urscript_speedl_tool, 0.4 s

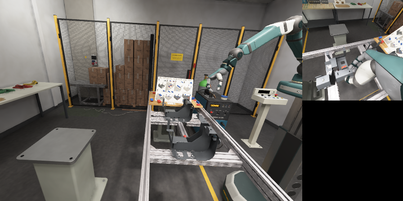R 399 175 753, -8 83 -55, -68 36 64, 24, tips 15 27 124, 21 66 125, 4 66 125. Base. Camera 517, 2 34 94, 100 -5 0

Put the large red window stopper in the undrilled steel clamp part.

speedl(in_tool([0.000, 0.000, 0.000, 0.00, 0.00, 0.00]), a=5)
rq_move(192)
set_thumb([0.000, 0.000, 0.000])
set_index([0.000, 0.000, 0.000])
set_middle([0.000, 0.000, 0.000])
set_base([-0.135, 0.000, -0.023])
